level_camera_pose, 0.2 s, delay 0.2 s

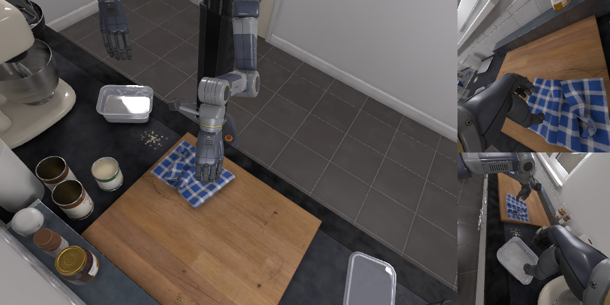R -249 622 759, 3 100 -9, 34 -10 -94, 46, tips 15 17 124, 21 78 125, 4 77 125, -12 78 122, -28 80 109. L 10 756 432, 0 100 1, 2 -1 100, 52, tips 15 -13 124, 21 -81 126, 4 -80 125, -13 -81 122, -28 -83 109. Camera 1754, 10 83 54, 99 -12 0
R438655440503600491534490406046t500500500i500500500m500500500r500500500l500500500 L503689358500600501502499600052t500500500i500500500m500500500r500500500l500500500

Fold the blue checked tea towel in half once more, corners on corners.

L505689356500600501531500595052l500501501
